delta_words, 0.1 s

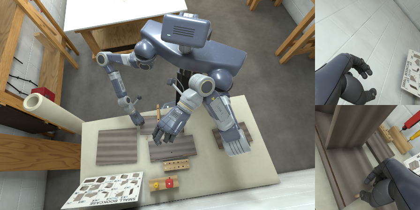R -221 1196 386, 1 100 0, 63 -1 -78, 6, tips 15 32 125, 15 63 126, 6 43 74, -10 40 66, -22 39 59. L -30 607 131, -25 86 -44, 65 49 58, 30, tips 15 -25 124, 24 -69 125, 6 -69 125, -10 -40 66, -22 -39 59. Base. Camera 2031, -7 91 40, 100 8 0

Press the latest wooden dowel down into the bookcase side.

R down 8 open 1t500500500i500500500m500500500r500500499l500500499 L right 0 tipaway 0 open 1t500500500i500499501m500500500r500500501l500500500 B500500500
